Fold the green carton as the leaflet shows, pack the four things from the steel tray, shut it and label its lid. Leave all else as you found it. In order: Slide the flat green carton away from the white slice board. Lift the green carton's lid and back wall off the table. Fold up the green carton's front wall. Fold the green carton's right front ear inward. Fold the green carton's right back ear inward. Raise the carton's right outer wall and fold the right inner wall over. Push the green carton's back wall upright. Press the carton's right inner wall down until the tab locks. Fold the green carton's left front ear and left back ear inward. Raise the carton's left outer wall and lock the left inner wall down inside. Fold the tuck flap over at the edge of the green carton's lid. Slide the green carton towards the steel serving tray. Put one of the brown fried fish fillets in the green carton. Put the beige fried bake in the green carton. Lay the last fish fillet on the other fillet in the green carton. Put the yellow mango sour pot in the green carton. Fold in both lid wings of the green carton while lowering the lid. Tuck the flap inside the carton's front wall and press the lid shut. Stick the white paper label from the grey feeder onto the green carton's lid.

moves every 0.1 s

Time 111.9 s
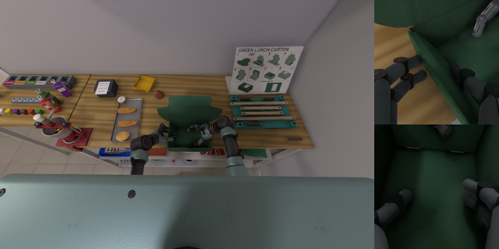C562 R507685329428569500490491599070t500457645i512543647m488545646e552628252 L476679333541571557581500442034t500527646i512473647m488479647e454626222 E501562

Lm500505500
Lm500505500
Lt500501500m500505500
Lm500505500
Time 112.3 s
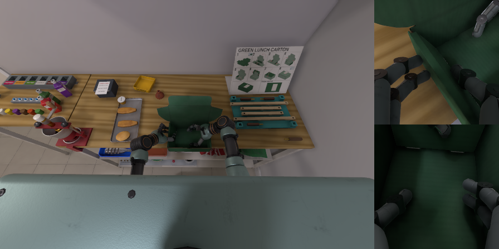C562 R507685329428569500490491599070t500457645i512543647m488545646e552628252 L476679333541571557581500442032t500528645i512473647m488485647e454626222 E501562

L500501501m500505500
Lt500499500i500501500m500501500
Lt500489497i500508498m500507497
Lt500479493i500516495m500514493
Lt500473489i500521493m500520490
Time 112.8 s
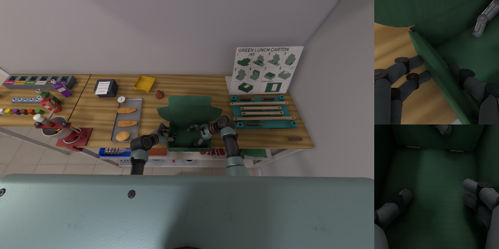C562 R507685329428570500490491599070t500457645i512543647m488545646e552628252 L476679333541571557581500442026t500524644i512475646m488487646e454626222 E501562

Lt500478491
Lt500478491i500522493m500521491
L500500500
hold
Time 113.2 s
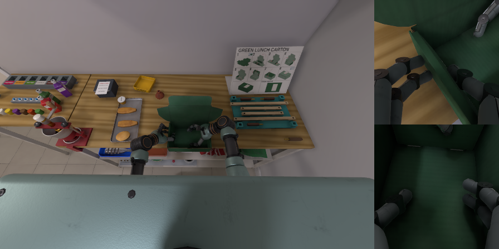C562 R507685329428570500490491599070t500457645i512543647m488545646e552628252 L476679333541571558582500442024t500523644i512476646m488488646e455626221 E501562

L499500500t500478491
hold
hold
L499500500
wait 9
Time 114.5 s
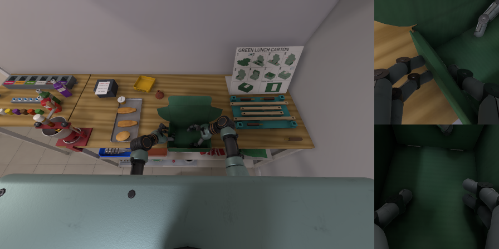C562 R507685329428569500490491599070t500457645i512543647m488545646e552628252 L476679333541571558582500442024t500523644i512477646m488488646e454626221 E501562

L499500500501501499500t500488496i500511497m500510496
L499499501501500499500t500500501i500501500m500501500
L499499501501499499500t500501500i500498500m500498500
L499498501501499499500t500502500i500497500m500497500
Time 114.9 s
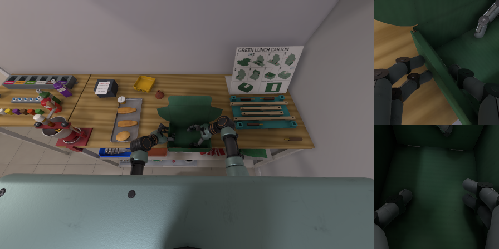C562 R507685329428569500490491599070t500457645i512543647m488545646e552628252 L476679333541570559582500443027t500526645i512476646m488487647e454626221 E501562

L499498501502499499500t500503499i500496500m500496500
L499498502502499499500t500507500i500492500m500488500
Lt500509500i500494500m500483500
Lt500509500
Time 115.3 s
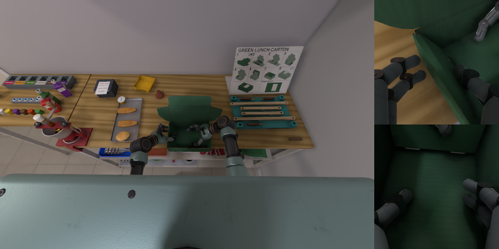C562 R507685329428569500490491599070t500457645i512543647m488545646e552628252 L476678334541568561583500445045t500534645i512469646m488475647e454626220 E501562

Lt500507500
Lt500501500i500505500m500505500
Lt500500501i500505500m500505500
hold
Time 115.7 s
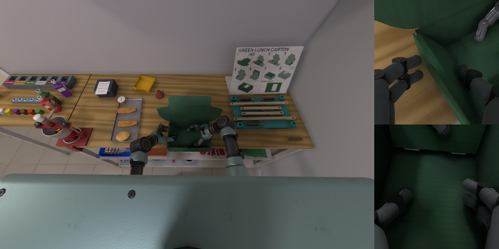C562 R507685329428569500490491599070t500457645i512543647m488545646e552628252 L476678334541568561583500444047t500537646i512472646m488474647e454626220 E501562

Li500504500m500505500
Lt500501500i500504500m500505500
L500502501i500504500m500505500
Li500504500m500505500
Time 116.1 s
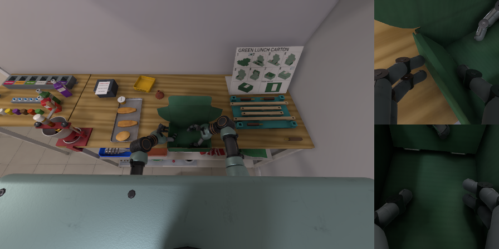C562 R507685329428569500490491599070t500457645i512543647m488545646e552628252 L476678334541568561583500444042t500537646i512477646m488479647e454626220 E501562

Li500504500m500505500
Li500504500m500505500
Li500499500m500505500
Lm500505500
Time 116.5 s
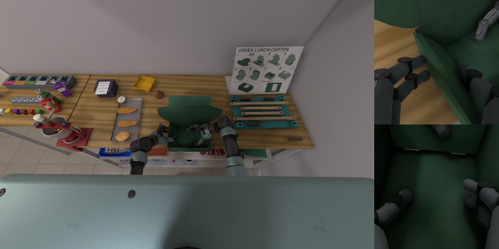C562 R507685329428570500490491599070t500457645i512543647m488545646e552628252 L476678334541568561583500444039t500537646i512478647m488485647e454626220 E501562

Lm500505500
Lm500505500
Lm500505500
Lt500499500m500501500
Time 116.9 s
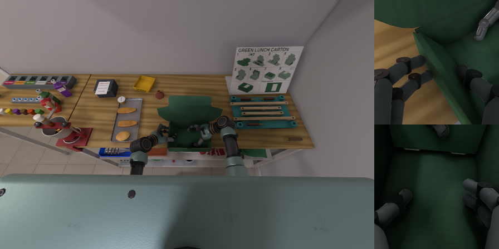C562 R507685329428570500490491599070t500457645i512543647m488545646e552628252 L476678334541568561583500444038t500537646i512477646m488489647e454626220 E501562

Lt500489498i500507498m500507497
Lt500478495i500515495m500514493
Lt500472492i500520493m500520490
L500500501t500480494i500517494
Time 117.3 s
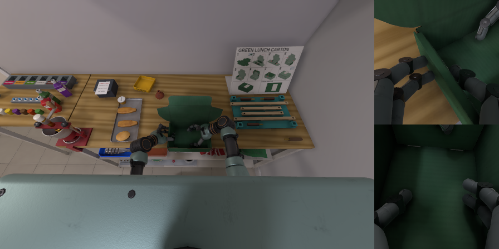C562 R507685329428570500490491599070t500457645i512543647m488544646e552628252 L475679334541568561583500445023t500526644i512481645m488491646e454626220 E501562

Lt500485495i500519493m500520489
L501500500
Lt500480493i500522492m500524489
hold
L502501499
hold
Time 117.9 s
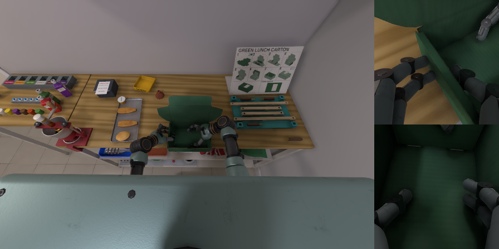C562 R508685329428570500490491599070t500457645i512543647m488545646e552628252 L475679334540568562584501445022t500526644i512482646m488492646e454626220 E501562

Lm500523488
hold
L503502499
L503503499
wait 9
L503502500498502500500t500483495i500519493m500519491
L503501500497503501500t500486496i500517494m500517492
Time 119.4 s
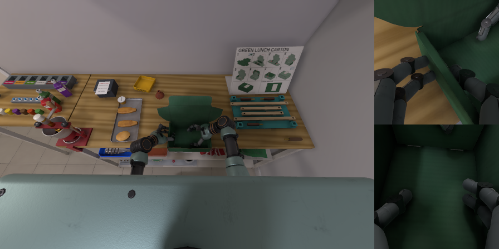C562 R508685329428570500490491599070t500457645i512543647m488545646e552628252 L475679334539568562584501445022t500526644i512482646m488492646e455626220 E501562

L503499500496504501500t500488496i500516494m500518491
L503498500496505501500t500489497i500515495m500517492
L502498501497505501500t500489497i500514495m500516492
L502497501497505501500t500488496i500512496m500513494
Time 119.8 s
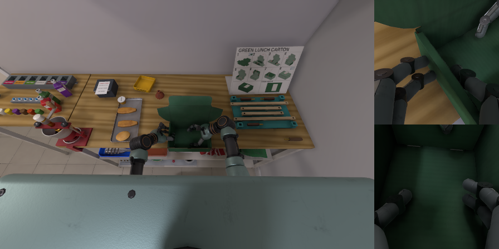C562 R508685329428570500490491599070t500456645i512543647m488544646e552628251 L475678334540572557582500442023t500528645i512482646m488493646e454627222 E501562

L503496500497505502500i500511497m500512495
L503495501t500488496m500511495
L503495501498504500500
hold
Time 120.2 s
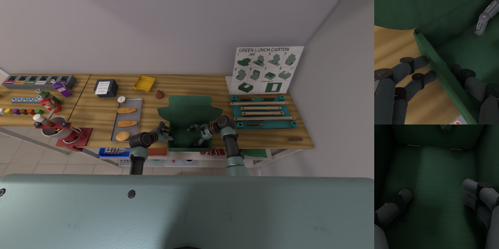C562 R508685329428570500490491599070t500456645i512543647m488544646e552628251 L475678333540574554580500440023t500527645i512481646m488493647e454627223 E501562

hold
hold
hold
hold
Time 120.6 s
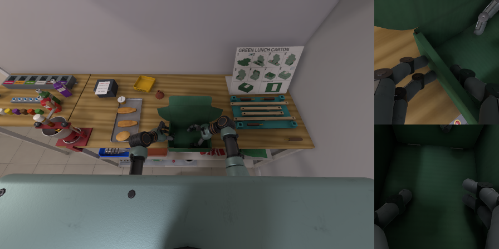C562 R508685329428570500490491599070t500456645i512543647m488544646e552628251 L475678333540575553579500439023t500527645i512481646m488494647e454627224 E501562

hold
hold
hold
hold
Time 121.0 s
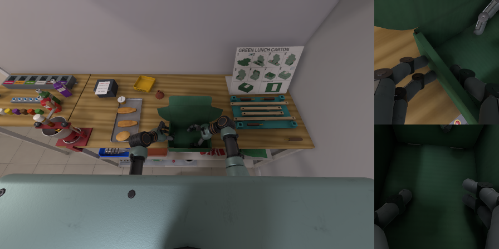C562 R508685329428570500490491599070t500456645i512543647m488544646e552628251 L475678333540575553579500439022t500527645i512481646m488494647e454627224 E501562

hold
hold
hold
hold
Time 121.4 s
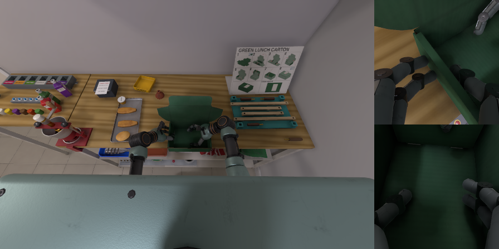C562 R508685329428570500490491599070t500456645i512543647m488544646e552628251 L475678333540575553579500439022t500526645i512481646m488494647e454627224 E501562

hold
Lt500491497i500511497
hold
Lt500490497i500512497
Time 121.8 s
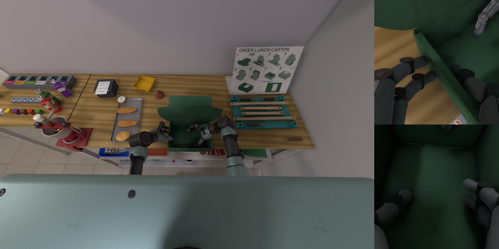C562 R508685329428570500490491599070t500456645i512543647m488544646e552628251 L475678333540575553579500439022t500526645i512481646m488494647e454627224 E501562

L502496501500502498500t500482493i500518493m500517491
L502496501500502496500t500478491i500521492m500520490
L502495501500501495500m500520489
L503495500500501494500
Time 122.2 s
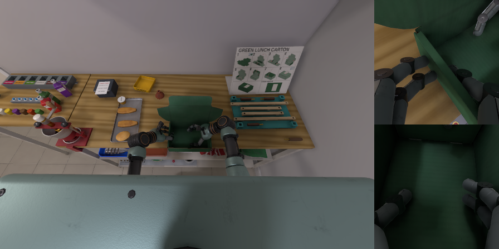C562 R508685329428570500490491599071t500456645i512543647m488544646e552628251 L475678333543573553579497439014t500519643i512482646m488494646e452627224 E501562

L503495501500502494500t500484493
L503495501500502494500
L503494501500502494500
hold
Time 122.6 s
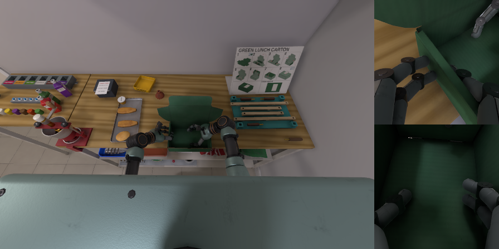C562 R508685329428570500491491599071t500456645i512543647m488544646e552628251 L475678333547570553579493439015t500520643i512483646m488494646e449627223 E501562

hold
hold
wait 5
L503497501500502500500
L503499501501501503500
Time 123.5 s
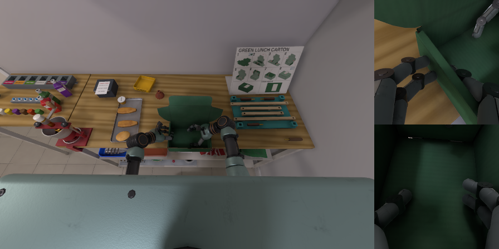C562 R508685329428570500491491599070t500456645i512543647m488544646e552628251 L475678334545571554580495440014t500520643i512483646m488494646e450627224 E501562

L503501501501501504500
L503503501500502504500
hold
L503503501499502501500
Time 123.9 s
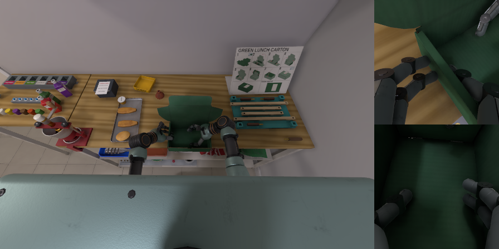C562 R507685329428570500491491599070t500457645i512543647m488545646e552628252 L475678334541573555580501440013t500519642i512483646m488495646e453627224 E501562

hold
Lm500517491
L502503500t500488495i500517493m500515492
L502506500499502499500t500492497i500514495m500513494
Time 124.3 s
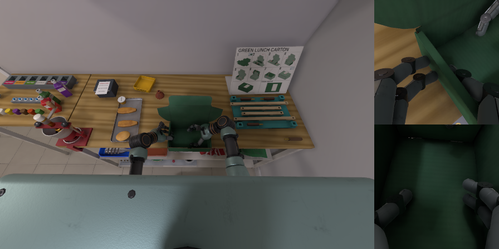C562 R508685329428570500491491599070t500457645i512543647m488545646e552628252 L475678334540573556580501440013t500519642i512483646m488496646e454627223 E501562

L502509500t500494498i500512496m500511495
L503512499t500496499i500510497m500510496
L503514498t500497499i500509497m500508496
L503517498t500498500i500508498
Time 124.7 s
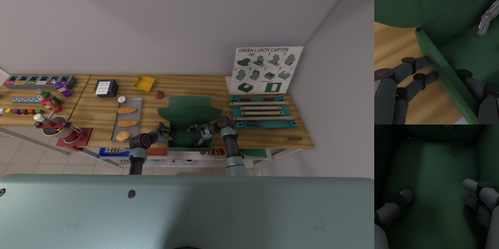C562 R508685329428570500491491599070t500458645i512543647m488546647e552628253 L475679335541572556580501440014t500521642i512484645m488496645e453627224 E501562

L503519498m500507497
Lt500499500i500507498
Lm500506498
L503514498
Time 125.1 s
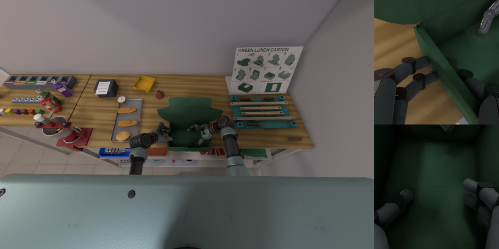C562 R507685329428570500491491599070t500458645i512543647m488546647e552628253 L475681335540573555581500441015t500522643i512484646m488496645e453627225 E501562

hold
Lt500499500i500506498
L503515497t500500501i500505499m500505498
L503517497t500501501m500504499
L503519496i500504499
L503520496
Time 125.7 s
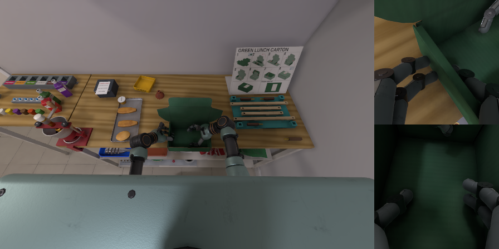C562 R507685329428570500491491599070t500458645i512543647m488546647e552628253 L475681335540574554581499441018t500524644i512483646m488495646e452627225 E501562

hold
Lt500499500m500504498
hold
Lt500499500
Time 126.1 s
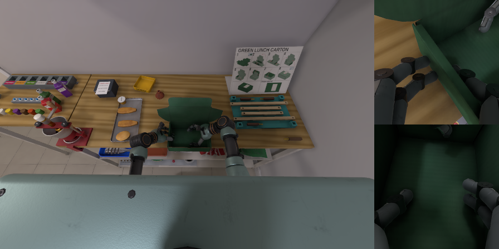C562 R507685329428570500491491599070t500458645i512543647m488546647e552628253 L475681335541574553581498441020t500526644i512483645m488495646e452627226 E501562

Lt500499500i500503499m500503499
L502513497t500499500i500501500m500501500
L502508499t500501500i500499500m500499500
L502503500t500502500i500498500m500498500
L502498501t500504500i500497500m500496500
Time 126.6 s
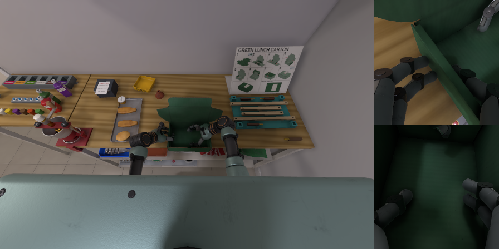C562 R507685329428570500491491599070t500457645i512543647m488545646e552628252 L475681334541575552580498440022t500526644i512482645m488494646e452627225 E501562

L502495502t500505500i500496500m500495500
L502494502t500507501i500492501m500486501
L501492502i500492501m500482501
L500493501t500501502
